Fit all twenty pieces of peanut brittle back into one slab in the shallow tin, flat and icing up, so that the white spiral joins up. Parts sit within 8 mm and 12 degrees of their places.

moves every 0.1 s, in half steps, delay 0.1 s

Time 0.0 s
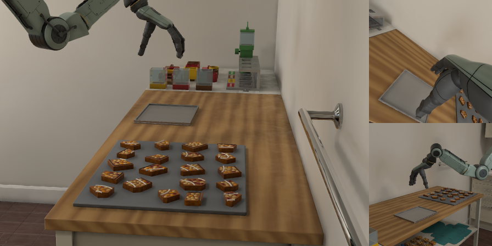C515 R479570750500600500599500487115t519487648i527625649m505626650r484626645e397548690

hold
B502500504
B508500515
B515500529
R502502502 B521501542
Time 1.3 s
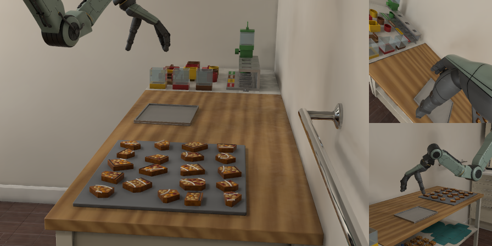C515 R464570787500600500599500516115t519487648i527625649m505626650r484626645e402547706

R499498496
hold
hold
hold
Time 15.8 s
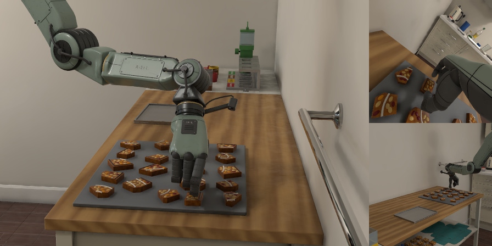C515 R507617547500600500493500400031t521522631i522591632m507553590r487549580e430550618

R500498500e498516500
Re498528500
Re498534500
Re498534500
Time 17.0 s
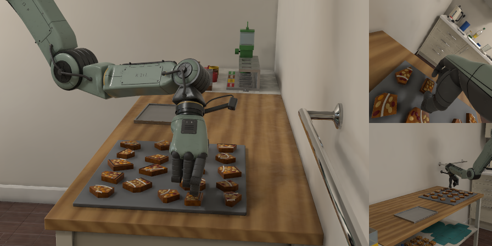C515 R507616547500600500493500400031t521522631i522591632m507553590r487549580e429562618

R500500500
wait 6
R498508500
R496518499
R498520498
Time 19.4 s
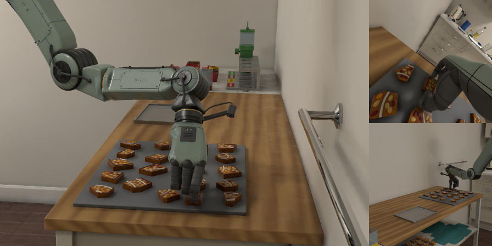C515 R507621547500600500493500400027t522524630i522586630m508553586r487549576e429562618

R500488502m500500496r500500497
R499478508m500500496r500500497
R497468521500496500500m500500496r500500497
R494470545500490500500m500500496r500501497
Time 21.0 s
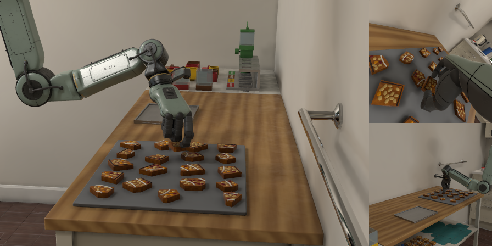C515 R495613626500600499547499412027t523524630i522587631m508554576r487551567e394581648

R483500629502474500500
R483500631502474500500
R483502631502474502500
R483502629504472501500
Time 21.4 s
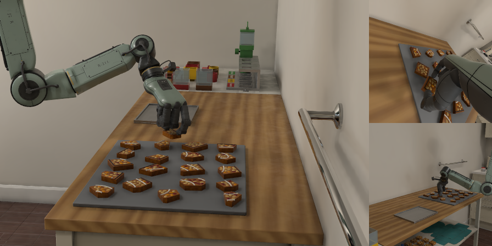C515 R491613651501600499561498421027t523524630i522587631m508554576r487551567e390581651

R483500629504472501500
R485500631502474502500
R485500631502474500500
R483502631502474500500
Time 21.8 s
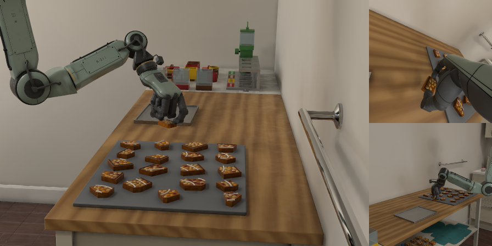C515 R487613683501600499577499436027t523524630i522587631m508554576r487551567e390581656

R483502631502474502500
R483500631502472502500t498506498r500501500
R483500631502472502500
R483500631502474502500
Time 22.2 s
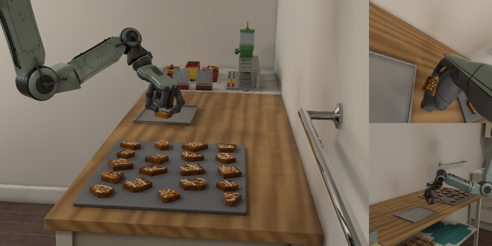C515 R483614708500600499587499451027t522524630i522587631m508554576r487551567e393580662

R483500633504474499500
R483500633504474499500
R483500631502472502500
R485498631502472500500
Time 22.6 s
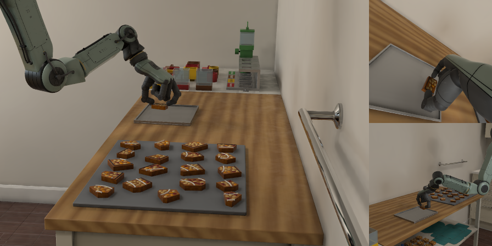C515 R479614736500600499595500469027t521524630i522587631m508554576r487552567e397577674

R485498631502474500500
R483502619502476500500
R487504599502480500500
R491508572502486502500t501506497
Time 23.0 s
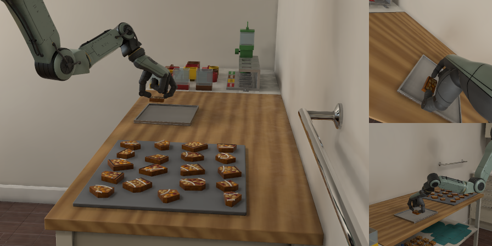C515 R475614765500600499599499489027t521524630i522587631m508554576r487552567e401569691

R494512545502490502500
R497514523502494500500
R499506510
hold
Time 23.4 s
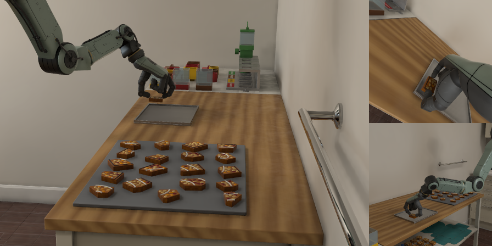C515 R474616772500600499600500494027t522524629i522587631m508554576r487552567e402567695

R500498500502500500500
hold
hold
hold
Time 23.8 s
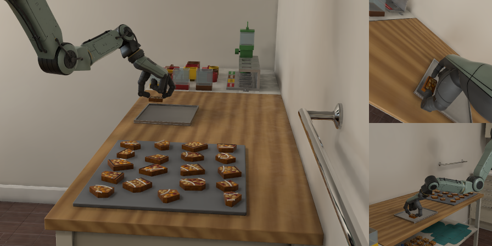C515 R474616772500600500600500494027t522524629i522587631m508554576r487552567e401567694

R500506500
R500512500
R500512500
R500510500
R498508500
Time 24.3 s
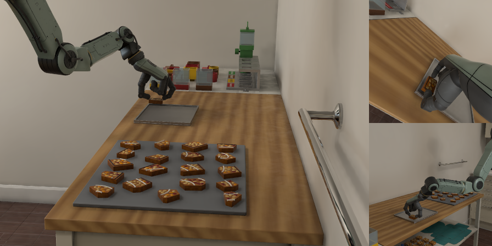C515 R474618772500600500600500494027t522524629i522587631m508554576r487552567e401567694

R498508502
R499512504
R499514504
R498510502
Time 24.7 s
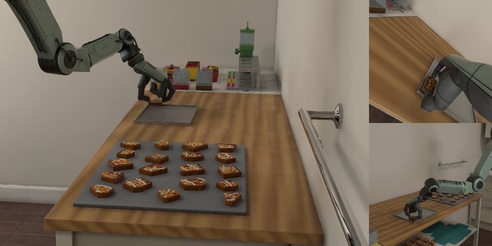C515 R473621772500600500600500494027t522524629i522587631m508554576r487552567e401567695

hold
hold
Rt499505499i501493498
Rt500502499i501498499
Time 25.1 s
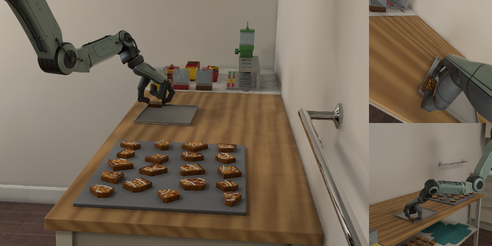C515 R473622773500600500600500494027t523524629i522587631m508554576r487552567e401567695

Rt500499500i500501500
hold
Rt500498500i499501500
Rt500498500i500503500m500500501r500499501
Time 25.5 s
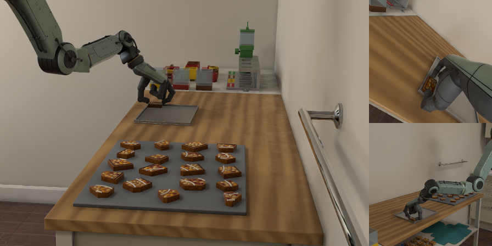C515 R473622773500600500600500494028t522524629i522588631m508554576r487552567e401567695

Rt500499500i500502500m500499506r500498506
Ri500501499m500498509
Rm500498509r500499507
Rm500500507r500499506
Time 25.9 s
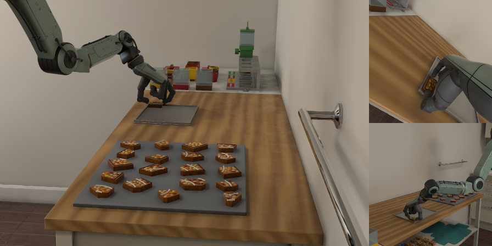C515 R473622773500600500600500494030t522522629i522590631m508552581r487550572e401567695

Rr500499506
Rm500501503
hold
R500496498
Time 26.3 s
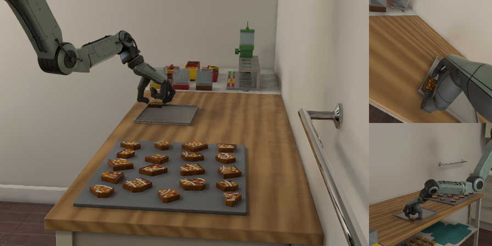C515 R473622773500600500600500494030t522522629i522590630m508552588r487548579e401567695

R499480492
R501466480500502500500
R503468449500506500500
R503482417500510500500
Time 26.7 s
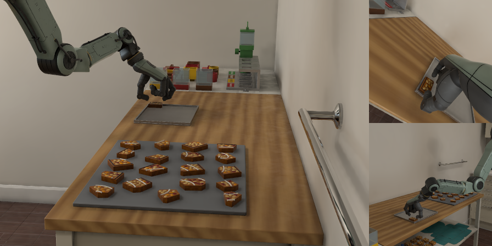C515 R474617769500600500600500493030t522522629i522590630m508553589r487548580e400570691

R504492393500512500500
R504498376498514500500
R505502370498516500500
R505502370498516500500
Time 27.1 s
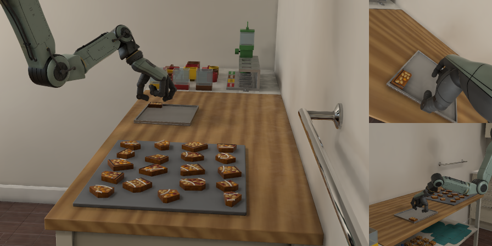C515 R474615749500600501599500484030t522522629i522590630m508553589r487548580e396575679

R503502370498516500500
R503502370498518500500
R505502368498518500500
R505502368498516500500
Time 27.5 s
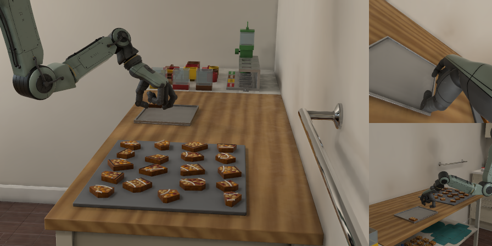C515 R476615720500600501596500472030t522522629i522590630m508553589r487548580e389581663

R505502370498516500500
R505502370498516500500
R505502370498516500500
R505502370498516500500
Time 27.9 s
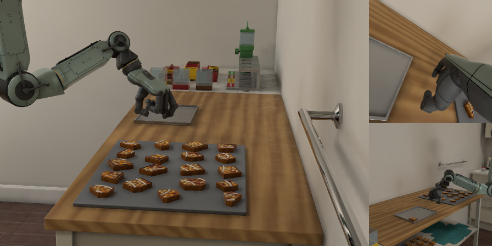C515 R477615692500600501592500461030t522522629i522590630m508553589r487548580e380582651

R505502370498516500500
R505502370498518498500
R503500370498518498500
R503500370498516500500
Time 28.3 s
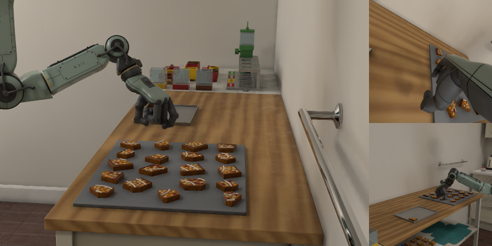C515 R479615660500600501586501449030t522522629i522590630m508553589r487548580e371582646

R505502372498516500500
R506502374496516499500
R506500374496516499500
R505500372498516500500
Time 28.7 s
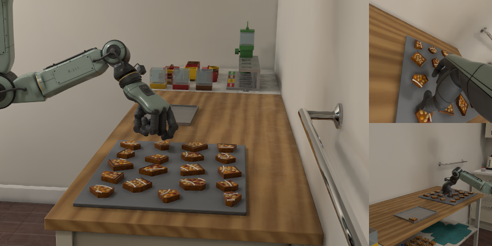C515 R480615636500600501580501440030t522522629i522590630m508553589r487548580e370582647

R505500370498516500500
R505502372498516498500
R505502386496516499500
R502502409496512501500
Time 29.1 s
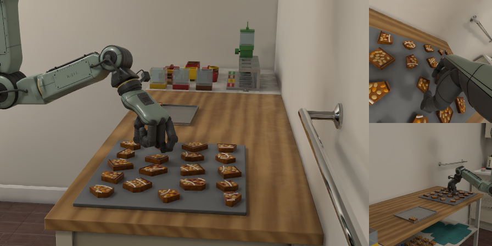C515 R481615608500600501573501432030t522522629i522590630m508553589r487548580e377583647

R502506437498508500500
R503508459498506500500
R501506480
hold
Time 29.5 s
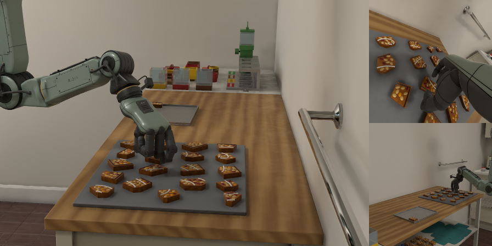C515 R482616592500600501568501427030t522522629i522590630m508553589r487548580e382582644

hold
hold
hold
R500508500t499501500i500499500
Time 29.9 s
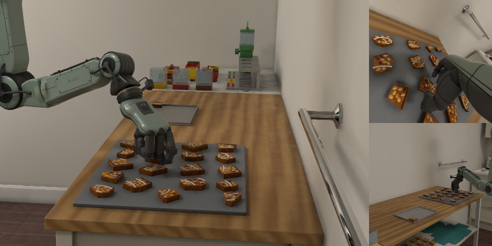C515 R482616592500600500568500426030t522522629i522590630m508553589r487548580e382582645

R500518498t499503500i500497500m500500499r500500499
R500520498t500501499i500499500m500500501r500500501
R500516500t500501499i500499499m499500500r499500500
R500510500i500501500m500500501r500500501
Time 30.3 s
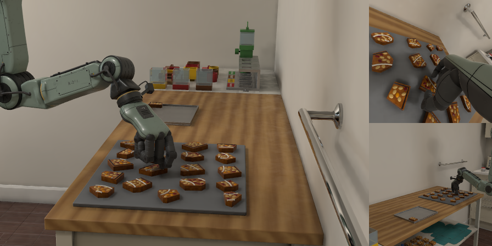C515 R482619592500600500568500426027t522524629i522588630m508553589r487548579e382582645

hold
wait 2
Rt500503500i500497500
Rt501505500i501495500
hold
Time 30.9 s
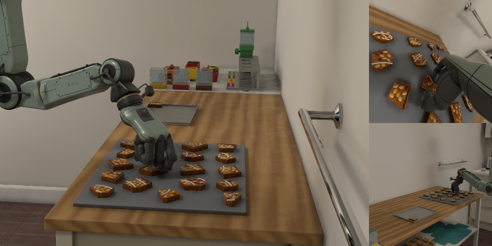C515 R482621592500600500568500426026t522525628i522588630m508553590r487548580e381582645

Rt500503500i500495500
Rt500498500i499500500
Rt500500499i500498499m500500499r500500499
Rt501503499i501496498m500499496r500500496
Rt501505499i501495499
Ri501494499m500500496r500500496
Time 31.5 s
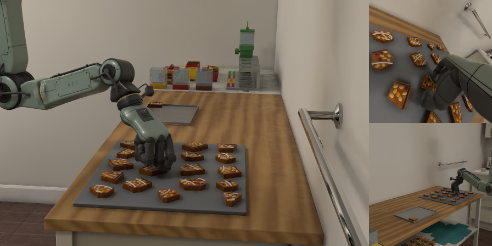C515 R482621592500600500568500426021t522527628i523584630m508552588r487549578e381582645

Rt500506498m500500496r500500497
R500496500i501493498m500500496r500500497
R500488502t500506498m500500496r500500497
R501478508500498498500m500500496r500501497
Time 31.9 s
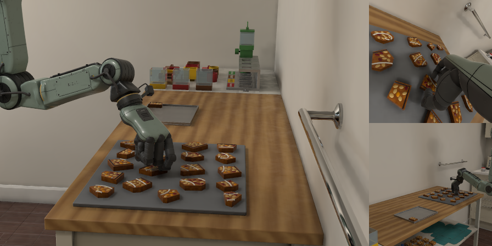C515 R482620592500600500568500426021t523528629i523584631m508552583r487549574e381582645

R501468520
R496470545500496500500m500500496r500501497
R496482575500492502500
R495492601500488502500m500501498r500501497
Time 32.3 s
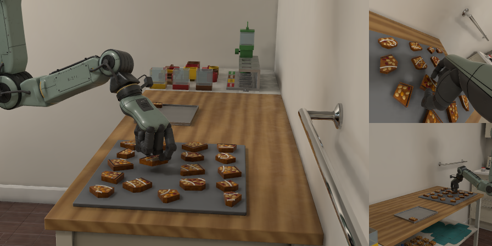C515 R481614599500600500570499428021t523528629i523584631m508552578r487550570e379583646

R496498620500486500500
R494500626502486500500m500502499r500501498
R492500624502488500500
R494500622502488500500
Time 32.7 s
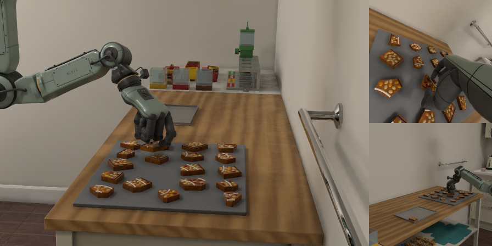C515 R480614622500600499576499435021t523528629i523584631m508553577r487551568e372583648

R496502624502486502500
R496500624502486502500
R494500624504486499500
R494500624504486499500
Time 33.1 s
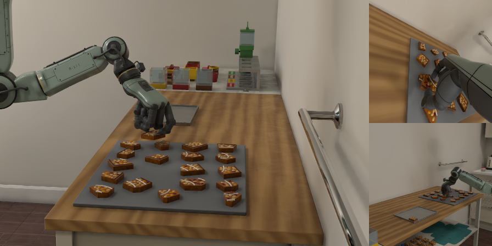C515 R478614649500600499582499442022t523528629i523584631m508554576r487551567e371582646

R494500626502486502500
R495500630502486502500
R497500631502486502500
R497502630502486502500
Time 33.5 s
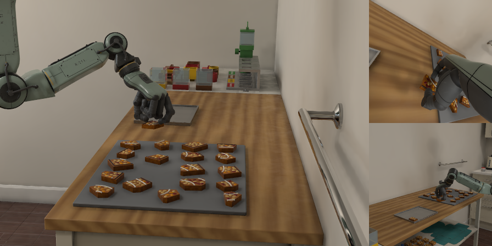C515 R476613677501600499587499451022t523528629i523584631m508554576r487551567e376583648

R495500630502486502500
R495500630502486502500
R495500632502484502500
R495500630502484500500
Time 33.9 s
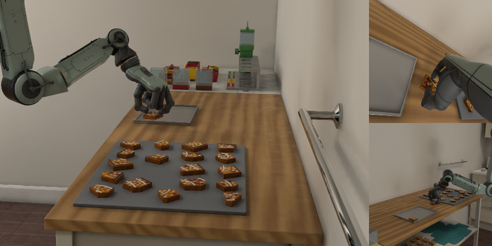C515 R475614709500600499592499461022t523528629i523584631m508554576r487551567e388581660

R495498630502486500500
R495498630502486502500
R495498632502486502500
R496500624502488500500
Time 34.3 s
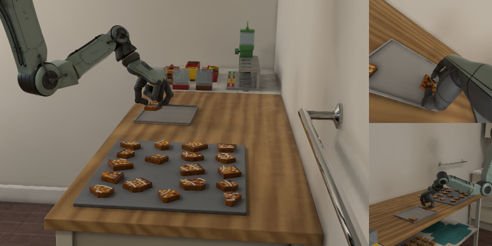C515 R473614737500600499596500472022t523528629i523584631m508554576r487551567e395576676

R496502605502488500500
R497506581504490501500
R499512551
R501514526502498500500
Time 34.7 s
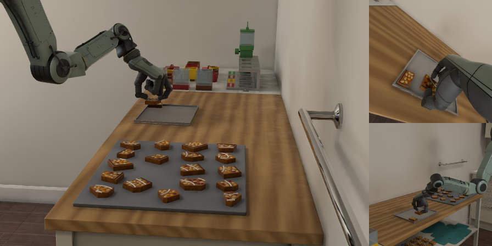C515 R471615757500600499598500478022t523528629i523584631m508554576r487551567e398572686

R501508510
hold
hold
hold
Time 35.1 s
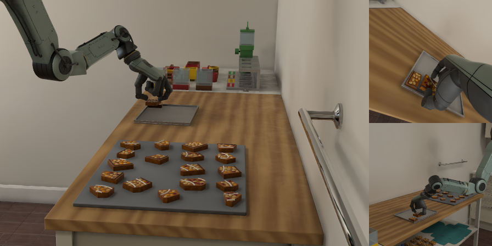C515 R471617761500600500598500479022t523528629i523584631m508554576r487551567e399571688

hold
R500504500500498500500
R500510500
R500512500
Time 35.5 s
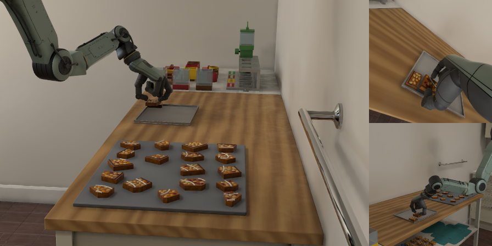C515 R471618761500600500598500480022t523528629i523584631m508554576r487551567e398571688

R500510500
R500508500
R498506502
R496510503
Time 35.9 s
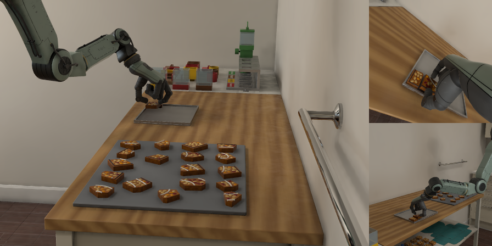C515 R471620761500600500598500480022t523528629i523584631m508554576r487551567e398571688

R497514504
R498512502
hold
hold
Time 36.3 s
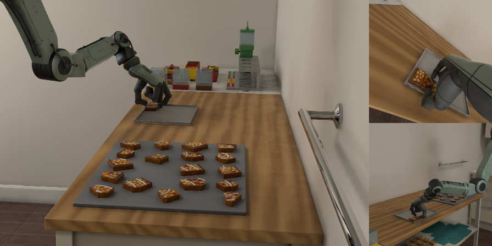C515 R471622761500600500598500480022t523528629i523584631m508554576r487551567e398571688

Rt499504499i500495498r500501500
Rt500501500i500498500r500501500
Rt500499500i500501500r500499500
Rr500499500
Rt500498500i500502500
Ri500502500m500499504r500499504
Rm500500507r500499506
Rm500500507r500499506
Rt500501500m500500507r500499507
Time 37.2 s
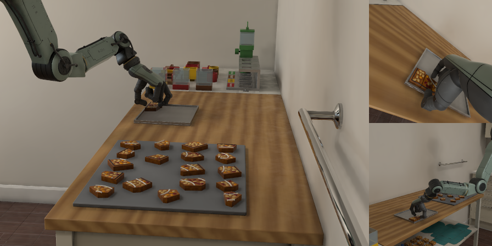C515 R471622761500600500598500480025t522526629i523586631m508553580r487550571e398571688

Rm500499506r500499506
Rm500499505r500499505
R500496498t500499500i500501500m500499503
R501480492t499496500i499504500
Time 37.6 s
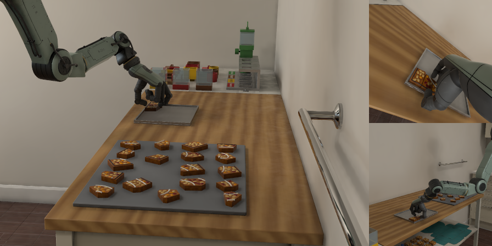C515 R471622761500600500598500480024t522527629i523586631m508553588r487548578e398571688

R501466480500502500500
R499470450500504500500
R499480417500508500500
R502492391500510500500
